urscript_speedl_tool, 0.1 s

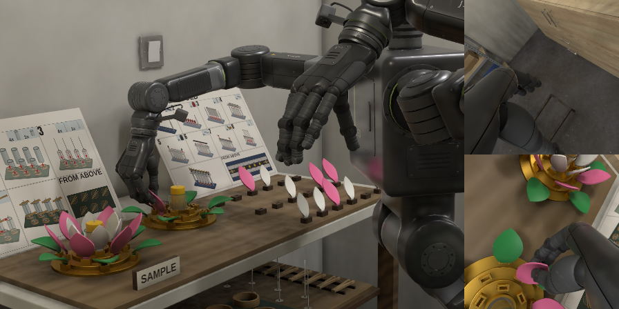R -191 416 1676, 23 92 32, -56 39 -73, 0, tips 15 40 124, 24 54 125, 7 53 125, -10 43 56, -22 42 51. L 110 187 999, 0 100 0, 82 0 57, 96, tips 15 12 123, 21 -106 124, 4 -106 125, -13 -107 122, -28 -104 102. Base. Camera 504, 0 19 98, 100 3 0

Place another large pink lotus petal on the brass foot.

speedl(in_tool([0.002, 0.003, 0.006, 0.00, 0.00, 0.00]), a=5) # right
rq_move(255) # right
set_thumb([-0.003, -0.039, 0.011]) # right
set_index([-0.004, 0.022, 0.003]) # right
set_middle([0.003, 0.018, 0.010]) # right
set_ring([0.000, 0.000, 0.000]) # right
set_little([0.000, 0.000, 0.000]) # right
speedl(in_tool([0.000, 0.000, 0.000, 0.00, 0.00, 0.00]), a=5) # left
rq_move(0) # left
set_thumb([0.000, 0.000, 0.000]) # left
set_index([0.000, 0.000, 0.000]) # left
set_middle([0.000, 0.000, 0.000]) # left
set_ring([0.000, 0.000, 0.000]) # left
set_little([0.000, 0.000, 0.000]) # left
set_base([0.000, 0.000, 0.00])
